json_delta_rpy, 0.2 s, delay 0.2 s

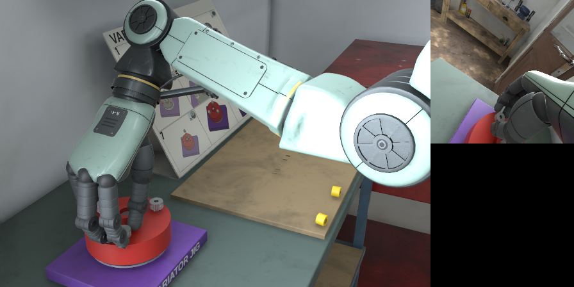R 612 24 892, 0 0 -100, 2 100 0, 19, tips 21 37 149, 32 75 150, 8 75 149, -14 49 72. Camera 238 451 1278, 44 -79 -43, -88 -48 0

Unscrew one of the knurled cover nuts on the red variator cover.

{"arm": {"position": {"x": -0.8, "y": -0.5, "z": -0.1}, "rotation": {"roll": 0.3, "pitch": -0.4, "yaw": -8.7}, "grip": 0.18, "thumb": {"thumb_x": -1.1, "thumb_y": -1.1, "thumb_z": 0.0}, "index": {"index_x": -1.0, "index_y": 0.4, "index_z": 0.0}, "ring": {"ring_x": 0.0, "ring_y": 0.0, "ring_z": 2.0}}}
